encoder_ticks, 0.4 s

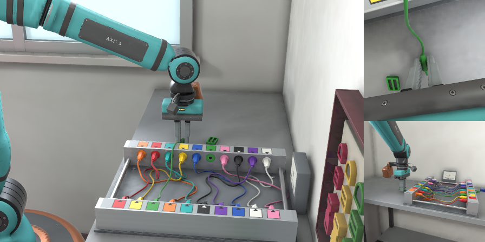R joints -13 -3 118 0 65 -78, 581 121 24, 0 0 -100, -100 -2 0, 12. Camera 712 -1121 651, -10 91 -41, 99 11 0
1900,2013,3386,2050,2790,1161,12

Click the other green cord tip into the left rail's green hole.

1955,2003,3297,2050,2889,1107,0
